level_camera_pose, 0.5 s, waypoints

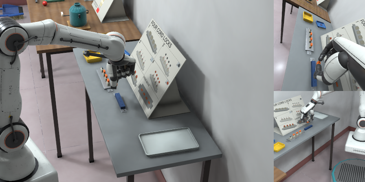R -77 998 1578, -1 100 -2, 19 2 98, 4, tips 24 48 155, 25 84 157, 9 62 97, -14 58 87, -31 57 79. Base. Camera 1077, 1 55 84, 100 -1 0
R481750644499600498519502598004t500500500i500500500m500500500r500500500l500500500 B500500500

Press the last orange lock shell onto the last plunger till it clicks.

R471751675500600499569501572000t501504499i501497499l501500500
